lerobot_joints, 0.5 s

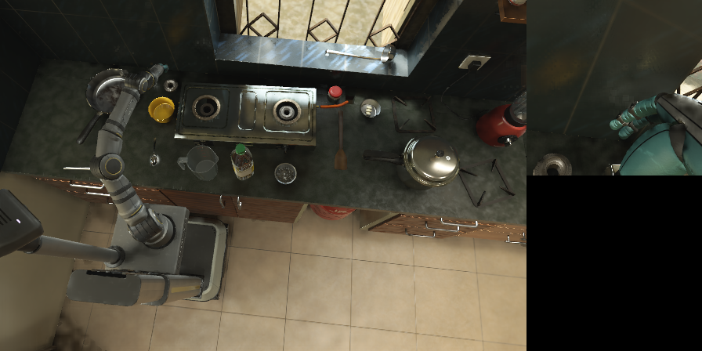R joints -41 43 -61 66 38 44 26, 673 63 212, 25 24 -94, 85 -53 9, 69, tips 13 -1 105, 18 80 105, 3 80 106. Torso joints 449. Base. Camera -90 -450 1402, 30 2 -95, 10 -100 1
{"j1.pos": -41.2, "j2.pos": 43.1, "j3.pos": -60.5, "j4.pos": 65.7, "j5.pos": 38.1, "j6.pos": 43.9, "j7.pos": 25.9, "grip.pos": 85, "thumb_x.pos": 13.0, "thumb_y.pos": -1.2, "thumb_z.pos": 104.8, "index_x.pos": 18.1, "index_y.pos": 79.9, "index_z.pos": 105.4, "middle_x.pos": 3.4, "middle_y.pos": 80.0, "middle_z.pos": 105.5, "t1.pos": 449.4, "forward.pos": 0.0, "left.pos": 0.0, "turn_left.pos": 0.0}

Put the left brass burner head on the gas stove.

{"j1.pos": -33.2, "j2.pos": 54.8, "j3.pos": -54.0, "j4.pos": 57.5, "j5.pos": 42.0, "j6.pos": 38.8, "j7.pos": 27.6, "grip.pos": 100, "thumb_x.pos": 13.0, "thumb_y.pos": -10.2, "thumb_z.pos": 103.8, "index_x.pos": 18.2, "index_y.pos": 88.8, "index_z.pos": 103.6, "middle_x.pos": 3.4, "middle_y.pos": 90.0, "middle_z.pos": 105.5, "t1.pos": 449.4, "forward.pos": 0.0, "left.pos": 0.1, "turn_left.pos": 0.0}
